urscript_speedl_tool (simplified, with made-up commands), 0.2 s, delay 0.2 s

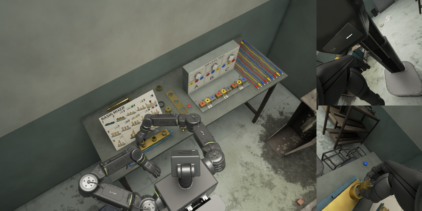R -235 1594 679, 0 100 1, -69 1 -73, 20, tips 13 22 104, 20 54 105, 4 55 105, -9 36 47, -18 35 43. L -162 1472 431, 0 100 1, -86 -1 52, 78, tips 12 7 104, 18 -82 106, 4 -85 105, -10 -85 102, -24 -85 87. Base. Camera 1692, -7 85 52, 100 8 0

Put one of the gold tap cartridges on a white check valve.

right: speedl(in_tool([0.003, 0.000, 0.024, 0.00, 0.00, 0.00]), a=5)
right: rq_move(239)
right: set_thumb([0.000, 0.000, 0.000])
right: set_index([0.000, 0.000, 0.000])
right: set_middle([0.000, 0.000, 0.000])
right: set_ring([0.000, 0.000, 0.000])
right: set_little([0.000, 0.000, 0.000])
left: speedl(in_tool([0.000, 0.000, 0.000, 0.00, 0.00, 0.00]), a=5)
left: rq_move(10)
left: set_thumb([0.000, 0.000, 0.000])
left: set_index([0.000, 0.000, 0.000])
left: set_middle([0.000, 0.000, 0.000])
left: set_ring([0.000, 0.000, 0.000])
left: set_little([0.000, 0.000, 0.000])
set_base([0.000, 0.000, 0.00])
